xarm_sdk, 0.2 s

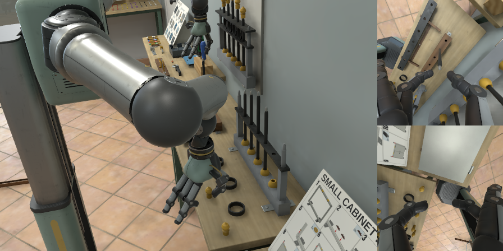R 316 -295 999, 0 0 -100, -93 -37 0, 44, tips 0 -32 129, 23 96 135, 0 30 131, -23 102 129. L 534 619 1098, 0 0 -100, 87 49 0, 27, tips 0 23 145, 23 -102 129, 0 -21 147, -23 -100 132. Base. Camera 178 -1009 1618, 14 87 -48, 98 -20 -8
right.set_servo_cartesian([315.7, -294.9, 999.0, 179.9, 0.2, -68.2])
right.set_gripper_position(294)
right.move_thumb(0.0, -31.8, 129.0)
right.move_index(23.0, 96.3, 134.6)
right.move_middle(0.0, 29.5, 130.9)
right.move_ring(-23.0, 102.2, 129.3)
left.set_servo_cartesian([534.1, 619.3, 1097.8, 180.0, -0.2, 119.6])
left.set_gripper_position(179)
left.move_thumb(0.0, 23.0, 145.1)
left.move_index(23.0, -102.4, 129.2)
left.move_middle(0.0, -21.2, 146.6)
left.move_ring(-23.0, -100.0, 131.6)
base.move(0.0, 0.0, 0.0)

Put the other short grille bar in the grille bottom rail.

right.set_servo_cartesian([315.7, -294.7, 999.1, 180.0, 0.2, -68.2])
right.set_gripper_position(297)
right.move_thumb(0.0, -32.0, 129.5)
right.move_index(23.0, 100.3, 130.7)
right.move_middle(0.0, 30.1, 130.7)
right.move_ring(-23.0, 101.8, 129.9)
left.set_servo_cartesian([533.8, 619.1, 1095.1, 180.0, -0.2, 119.6])
left.set_gripper_position(178)
left.move_thumb(0.0, 23.3, 145.0)
left.move_index(23.0, -102.4, 129.5)
left.move_middle(0.0, -21.6, 146.7)
left.move_ring(-23.0, -102.7, 128.9)
base.move(0.1, 0.1, 0.0)
